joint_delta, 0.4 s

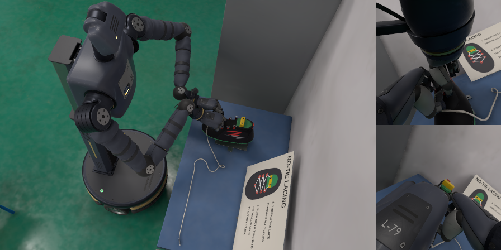R joints 33 9 -63 102 -12 -82 64, 521 56 109, 27 8 -96, 96 4 27, 0, tips 18 38 107, 22 52 108, 7 46 63, -10 43 56, -22 42 51. L joints 44 42 -93 115 -40 -67 115, 516 80 116, 64 -27 -72, -76 -5 -65, 7, tips 18 -31 107, 18 -61 108, 6 -43 74, -10 -41 66, -22 -39 60. Torso joints 759. Base. Camera 519 -818 1637, -8 48 -87, 97 23 4

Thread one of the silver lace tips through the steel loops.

R537484432485428426430500t501509495i498491495m500500500r500500500l500500500 L449502516475376514700499t500499500i500501500m500500500r500500500l500501501 B500500500
